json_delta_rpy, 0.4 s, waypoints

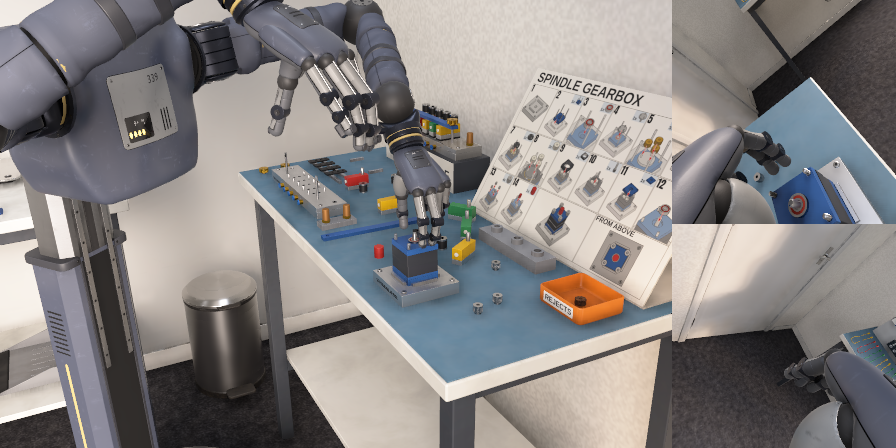R 559 -183 383, 0 0 -100, 100 0 0, 96, tips 15 -12 123, 21 106 124, 4 106 125, -13 107 122, -28 104 102. L 502 192 110, 0 0 -100, -79 62 0, 67, tips 15 -6 124, 24 -87 126, 6 -87 125, -10 -40 66, -21 -40 59. Base. Camera 939 -806 575, -47 80 -38, 87 49 -5

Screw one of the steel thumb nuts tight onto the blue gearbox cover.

{"right": {"position": {"x": 0.0, "y": -0.1, "z": 0.0}}, "left": {"position": {"x": 0.2, "y": 0.0, "z": 9.8}, "thumb": {"thumb_x": -0.2, "thumb_y": -0.1, "thumb_z": 0.0}, "index": {"index_x": 0.0, "index_y": -0.2, "index_z": 0.0}, "middle": {"middle_x": 0.0, "middle_y": -0.2, "middle_z": 0.0}, "ring": {"ring_x": 0.0, "ring_y": 0.0, "ring_z": 0.3}, "little": {"little_x": -0.2, "little_y": 0.9, "little_z": 0.7}}, "base": {"forward": 0.0, "left": -0.1, "turn_left": 0.0}}
